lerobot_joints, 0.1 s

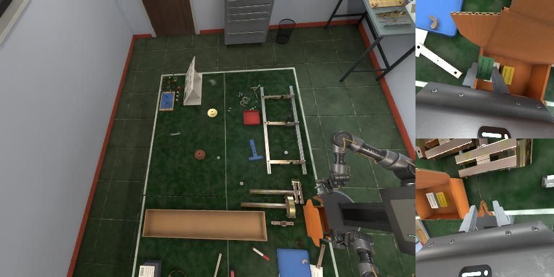R joints 92 38 -116 131 -54 -26 -6, 421 -186 122, 21 23 -95, 3 -97 -23, 36. L joints 95 7 -124 127 -72 -40 29, 452 123 113, 46 -1 -89, -2 -100 0, 31. Torso joints 755. Base. Camera 1119 -72 1584, 9 -37 -93, -99 0 -10
{"right_j1.pos": 92.4, "right_j2.pos": 38.0, "right_j3.pos": -116.5, "right_j4.pos": 130.8, "right_j5.pos": -54.4, "right_j6.pos": -26.0, "right_j7.pos": -5.9, "right_grip.pos": 33, "left_j1.pos": 94.8, "left_j2.pos": 7.4, "left_j3.pos": -124.4, "left_j4.pos": 126.6, "left_j5.pos": -72.2, "left_j6.pos": -39.9, "left_j7.pos": 28.6, "left_grip.pos": 29, "t1.pos": 755.5, "forward.pos": 0.0, "left.pos": 0.0, "turn_left.pos": 0.0}

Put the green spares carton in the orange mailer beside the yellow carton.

{"right_j1.pos": 92.3, "right_j2.pos": 38.0, "right_j3.pos": -116.5, "right_j4.pos": 130.8, "right_j5.pos": -54.3, "right_j6.pos": -26.1, "right_j7.pos": -6.0, "right_grip.pos": 33, "left_j1.pos": 95.2, "left_j2.pos": -3.2, "left_j3.pos": -122.9, "left_j4.pos": 119.1, "left_j5.pos": -72.1, "left_j6.pos": -34.5, "left_j7.pos": 31.6, "left_grip.pos": 26, "t1.pos": 756.6, "forward.pos": 0.2, "left.pos": 0.0, "turn_left.pos": 0.0}
